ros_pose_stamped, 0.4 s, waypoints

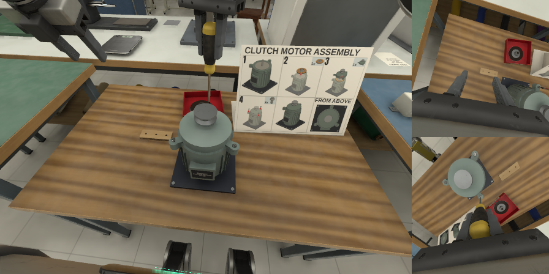R 483 38 334, 0 0 -100, 40 92 0, 29. L 468 320 318, 40 2 -91, 3 -100 0, 56. Base. Head 6 51. Camera 116 8 490, 63 7 -78, 11 -99 0
right_pose: {position: {x: 0.4827, y: 0.0383, z: 0.3340}, orientation: {x: -0.206, y: -0.979, z: -0.001, w: 0.001}}
right_gripper: {position: 0.0290}
left_pose: {position: {x: 0.4683, y: 0.3197, z: 0.3178}, orientation: {x: -0.978, y: -0.014, z: -0.207, w: 0.005}}
left_gripper: {position: 0.0564}
base: {forward: 0.0000, left: 0.0000, turn_left: 0.000}
head: {pan: 0.107, tilt: 0.888}

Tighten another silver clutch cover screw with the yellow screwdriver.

right_pose: {position: {x: 0.4827, y: 0.0388, z: 0.3300}, orientation: {x: 0.164, y: -0.986, z: -0.001, w: 0.001}}
right_gripper: {position: 0.0005}
left_pose: {position: {x: 0.4682, y: 0.3197, z: 0.3181}, orientation: {x: -0.978, y: -0.014, z: -0.207, w: 0.005}}
base: {forward: -0.0001, left: 0.0000, turn_left: 0.000}
